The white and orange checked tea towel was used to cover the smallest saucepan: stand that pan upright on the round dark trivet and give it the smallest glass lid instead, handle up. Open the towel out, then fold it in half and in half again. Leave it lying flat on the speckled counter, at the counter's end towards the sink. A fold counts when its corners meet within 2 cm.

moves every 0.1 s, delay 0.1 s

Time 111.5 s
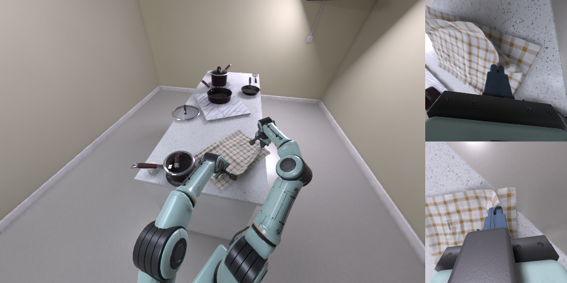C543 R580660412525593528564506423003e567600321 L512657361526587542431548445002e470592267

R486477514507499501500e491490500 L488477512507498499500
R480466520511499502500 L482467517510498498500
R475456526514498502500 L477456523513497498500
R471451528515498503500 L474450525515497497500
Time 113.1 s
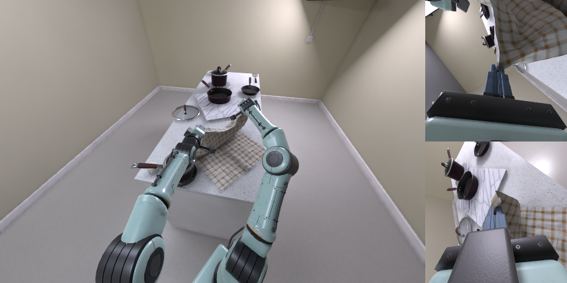C543 R547610447516548586571554456003e552590324 L483603391517521596446584492002e461584261

R478473524518497498500 L481468521523493498500
R479474524518497498500 L481470520523493498500
R479484524517497499500 L480481521521493498500
R479496523515497500500 L481494521518493499500
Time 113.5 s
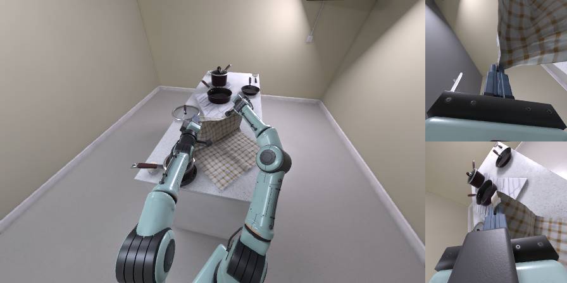C543 R540601455514529595574560470003e548592327 L476593398509494599448585510002e466589266

R481511521511497500500e496520516 L483509519513494500500
R485520517506497501500 L486518515509495501500
R491526510500499501500 L491524509e506520512
R496527504496500501500 L496526504500498501500
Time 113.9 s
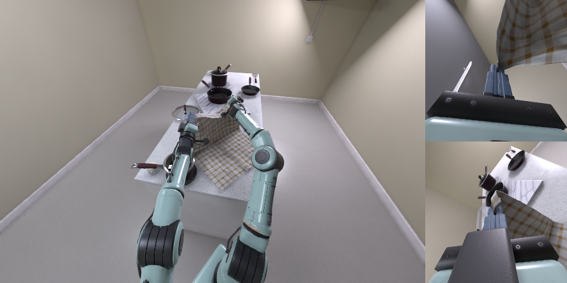C543 R534606461511521597574563478003e547599332 L471598404503482598447583517002e468599272

R501527498492501501500 L501527499496500501500
R506526494490501501500 L505526495491502501500
R511524489488502501500 L509525490486504501500
R514522485486502500500 L512523486481505501500
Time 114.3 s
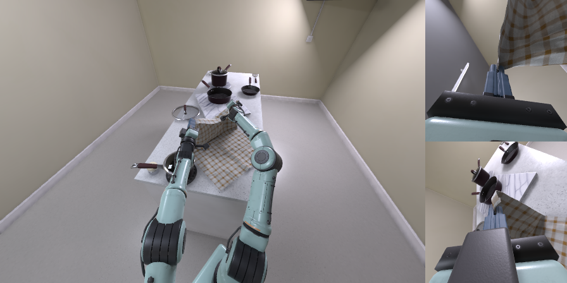C543 R536615460512531594573562471003e548600332 L472607403505490599446583511002e468598271

R516519482485503500500 L515522483478506501500
R518517481485503500500 L517521483477507501500
R518518481485503501500 L516521483477508501500
R517518481484503501500 L516521483477508501500
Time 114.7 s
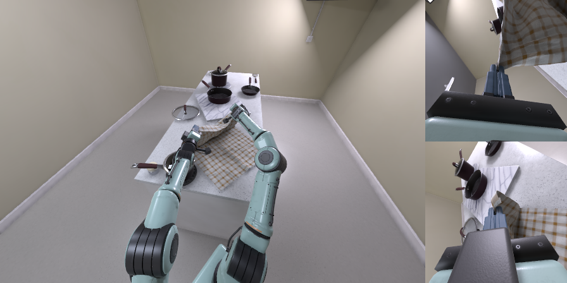C543 R541622454515546587572556458003e550598330 L477614397513516598445583493002e463591267

R517519481484503501500 L515521482477507501500
R517519480484503501500 L516520481477507501500
R521521478484503500500 L518523480477507502500
R524524475484503500500 L521527478477507502500
